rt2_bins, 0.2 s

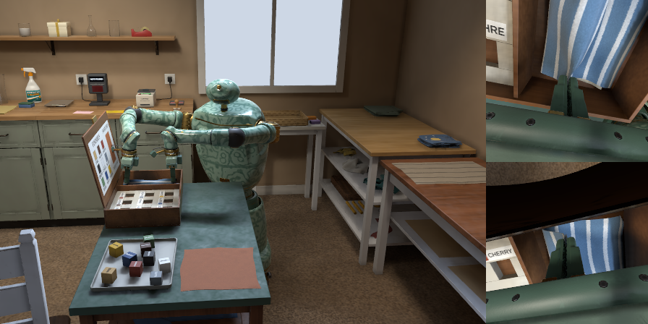R 646 -263 76, 8 -11 -99, -87 -50 -1, 3. L 541 -79 76, 0 1 -100, -86 -50 0, 3. Base. Camera 2140 999 834, -86 -39 -33, -41 91 1

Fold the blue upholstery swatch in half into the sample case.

0 119 122 124 128 128 128 241 118 122 124 128 128 128 243 128 128 128
